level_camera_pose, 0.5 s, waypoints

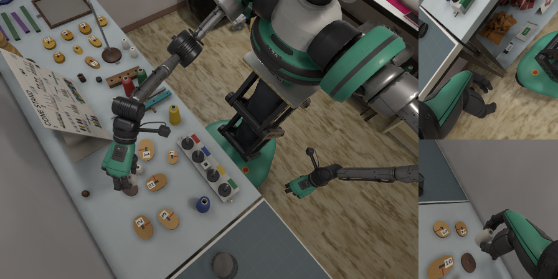R -186 696 178, -4 99 -15, -26 -16 -95, 26, tips 15 25 124, 23 66 125, 6 65 125, -10 43 56, -22 42 50. L 452 983 233, 30 94 14, 86 -33 37, 30, tips 15 -24 124, 24 -69 125, 7 -69 126, -10 -40 66, -22 -39 59. Base. Camera 1698, 7 91 41, 100 -7 0
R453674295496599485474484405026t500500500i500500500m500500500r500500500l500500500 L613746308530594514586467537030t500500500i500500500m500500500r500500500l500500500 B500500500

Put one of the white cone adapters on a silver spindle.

R500685297500598481482482403012t501513497i500493498m500495498 L613745308530594514586467537031
